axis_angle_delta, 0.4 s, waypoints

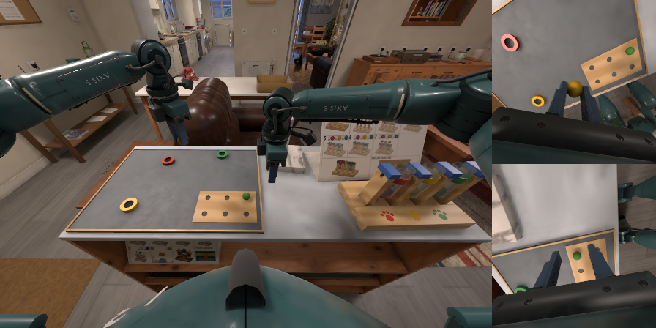R 465 -77 992, -1 -1 -100, -100 0 1, 46. L 523 194 1073, 1 -2 -100, -64 -77 1, 23. Base. Camera 113 0 1348, 74 0 -67, 0 -100 0

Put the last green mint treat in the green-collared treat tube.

right position: 0.4 7.7 -5.6; rotation: 0.02 -0.76 -0.65 0.7
left position: 0.0 0.0 0.0; gripper: 0.0
base: 0.0 0.0 0.0
